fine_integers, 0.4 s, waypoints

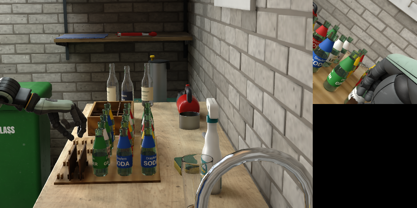R 118 -455 1019, 18 -36 -92, 45 -80 40, 11, tips 19 41 148, 31 71 150, 8 72 150, -13 48 79. Base. Camera -1303 -1178 1466, 93 29 -22, 29 -96 -1
11812,-45455,101856,26469,6864,1202,1140,1890,4131,14829,3057,7133,14968,804,7228,15026,-1340,4840,7938,0,0,0

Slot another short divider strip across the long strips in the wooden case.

5721,-46907,100857,26742,4393,989,1068,1889,4109,14834,3055,7140,14967,803,7181,15029,-1339,4858,7895,20,0,7
